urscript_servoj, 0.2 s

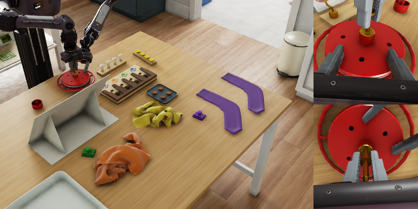R joints 96 26 -109 100 -73 3 171, 454 -87 899, 0 0 -100, 13 99 0, 17. L joints 51 46 -105 110 16 -10 -128, 430 -46 857, 47 -80 -37, -86 -51 0, 72. Torso joints 740. Base. Camera 1961 -1112 2112, -50 58 -64, 76 65 0
servoj([1.6832, 0.4567, -1.9031, 1.7442, -1.2762, 0.0518, 2.9841]) # right
rq_move(216) # right
servoj([0.8953, 0.8021, -1.8355, 1.9135, 0.2735, -0.1692, -2.2332]) # left
rq_move(88) # left
set_torso([0.740])
set_base([0.000, 0.000, 0.0000])

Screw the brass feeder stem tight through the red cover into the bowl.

servoj([1.6824, 0.4547, -1.9020, 1.7384, -1.2777, 0.0540, 2.9851]) # right
rq_move(181) # right
servoj([0.8963, 0.7958, -1.8422, 1.9000, 0.2474, -0.1887, -2.2271]) # left
